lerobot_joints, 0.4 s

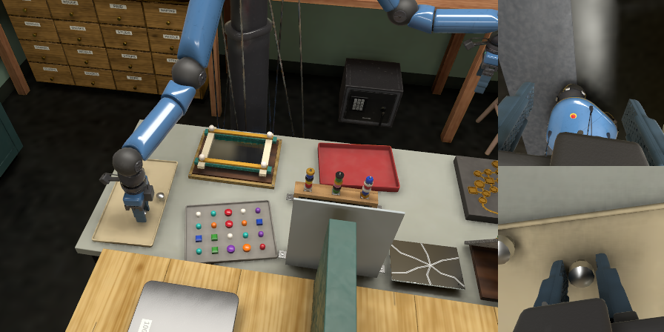R joints 59 28 55 0 -82 -114, 351 -668 22, 0 0 -100, 82 -57 0, 32. L joints 35 36 66 1 -102 0, 547 528 170, 0 0 -100, 57 -82 0, 94. Torso joints 826. Base. Camera 1187 -816 1078, -58 36 -73, 53 85 0
{"right_j1.pos": 59.1, "right_j2.pos": 28.2, "right_j3.pos": 54.5, "right_j4.pos": 0.0, "right_j5.pos": -82.3, "right_j6.pos": -114.0, "right_grip.pos": 34, "left_j1.pos": 35.4, "left_j2.pos": 36.1, "left_j3.pos": 65.7, "left_j4.pos": 0.8, "left_j5.pos": -101.8, "left_j6.pos": -0.1, "left_grip.pos": 100, "t1.pos": 826.4, "forward.pos": 0.0, "left.pos": 0.0, "turn_left.pos": 0.0}

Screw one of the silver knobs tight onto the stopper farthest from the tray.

{"right_j1.pos": 59.1, "right_j2.pos": 27.9, "right_j3.pos": 55.6, "right_j4.pos": 0.0, "right_j5.pos": -83.1, "right_j6.pos": -114.1, "right_grip.pos": 18, "left_j1.pos": 35.4, "left_j2.pos": 36.1, "left_j3.pos": 65.7, "left_j4.pos": 0.8, "left_j5.pos": -101.8, "left_j6.pos": -0.1, "left_grip.pos": 100, "t1.pos": 826.5, "forward.pos": 0.0, "left.pos": 0.1, "turn_left.pos": 0.0}
